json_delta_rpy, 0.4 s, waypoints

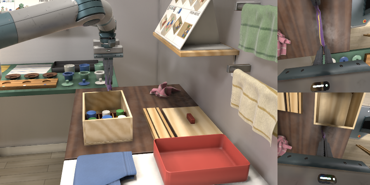R 579 119 121, 0 0 -100, -100 3 0, 2. L 584 287 121, 0 1 -100, -100 3 0, 8. Base. Camera 476 -1122 532, 18 92 -35, 98 -19 0

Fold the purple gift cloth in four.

{"right": {"position": {"x": -20.1, "y": -0.5, "z": 30.5}, "rotation": {"roll": -0.1, "pitch": 0.7, "yaw": 1.6}, "grip": 0.01}, "left": {"position": {"x": -24.5, "y": -0.5, "z": 29.8}, "rotation": {"roll": -0.4, "pitch": 0.4, "yaw": 1.1}, "grip": 0.05}}
